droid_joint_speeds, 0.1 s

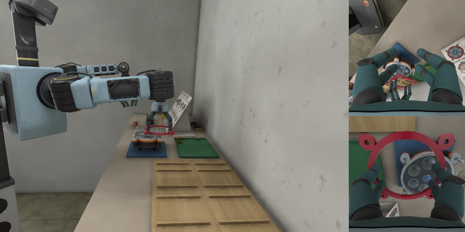R joints 102 49 -101 94 -83 87 94, 509 -234 143, 0 -1 -100, -65 76 -1, 94, tips 18 -55 132, 19 54 132, -19 54 132, -19 -55 132. L joints 99 19 -88 62 -74 89 38, 571 55 212, -2 -25 -97, 100 -10 0, 36, tips 18 26 130, 19 -26 131, -19 -26 131, -19 26 131. Torso joints 703. Base. Camera -219 -827 422, 80 55 -23, 58 -81 5

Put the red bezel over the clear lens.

[-0.05, -0.30, 0.05, -0.03, 0.00, -0.02, 0.26, 0.00, 0.010, -0.010, -0.010, 0.000, 0.010, -0.010, 0.000, 0.010, -0.010, 0.000, 0.000, 0.000, 0.00, 0.00, 0.00, 0.00, 0.00, 0.00, 0.00, 0.67, 0.000, 0.000, 0.000, 0.000, 0.000, 0.000, 0.000, 0.000, 0.000, 0.000, 0.000, 0.000, 0.000, 0.000, 0.000, 0.00]
